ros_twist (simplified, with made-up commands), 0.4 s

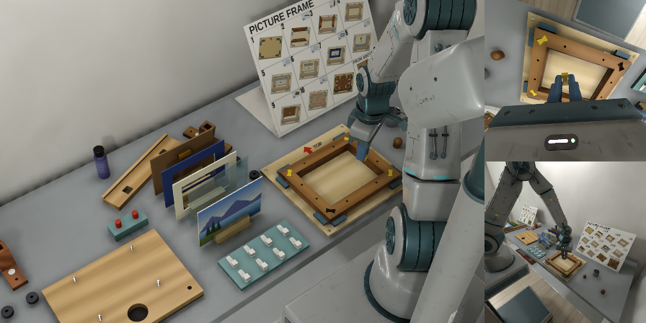R 403 -212 105, 0 0 -100, -41 91 0, 11. Base. Camera -302 644 1224, 55 -40 -73, -58 -81 0

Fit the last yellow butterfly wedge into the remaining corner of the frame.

twist: {linear: {x: -0.072, y: 0.204, z: -0.043}, angular: {x: 0.00, y: 0.01, z: 0.59}}
gripper: {position: 0.000}
cmd_vel: {linear: {x: 0.000, y: 0.000}, angular: {z: 0.000}}
